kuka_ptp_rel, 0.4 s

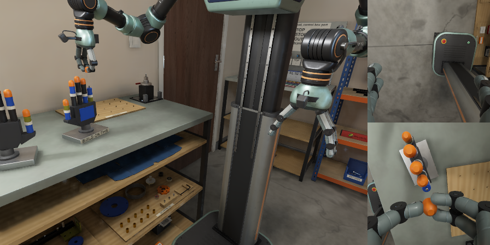R joints 2 45 112 43 -108 104, 409 -422 1092, 0 -9 -100, 1 -100 9, 8, tips 0 -14 129, 12 11 131, -12 12 130. L joints -53 14 141 9 -88 101, 150 261 987, 0 0 -100, 0 -100 0, 126, tips 0 75 145, 12 -74 147, -12 -74 147. Torso joints 928. Base. Camera 744 417 1226, -66 -66 -36, -71 70 4

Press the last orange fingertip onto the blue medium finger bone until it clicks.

R: PTP_REL {A1 -0.65, A2 -3.93, A3 -2.89, A4 -5.06, A5 1.28, A6 -2.89}
R: GRIP(0.0)
L: PTP_REL {A1 -0.01, A2 -0.07, A3 0.02, A4 -0.05, A5 -0.02, A6 -0.05}
